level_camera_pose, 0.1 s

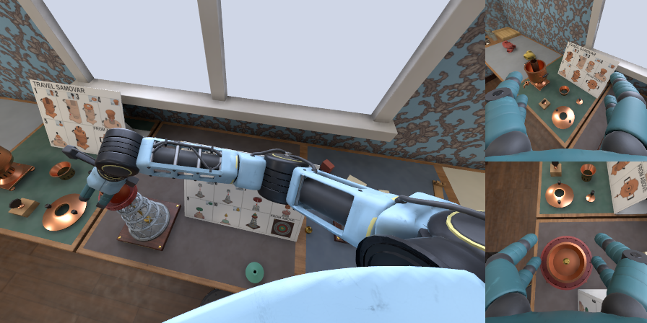R -349 437 242, -63 77 14, 21 0 98, 75, tips 19 -46 131, 19 46 131, -19 46 131, -19 -46 131. L -603 215 169, -43 38 82, 88 0 47, 112, tips 19 66 131, 19 -66 131, -19 -66 131, -19 66 131. Base. Head -18 54. Camera 723, 0 81 59, 100 0 0
R413609311437577514521500598075t500500500i500500500m500500500r500500500 L349554292457538582588500547112t500500500i500500500m500500500r500500500 B500500500 E500500

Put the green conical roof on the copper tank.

R414607310437577514521500598080t500497500i500503500m500503500r500497500
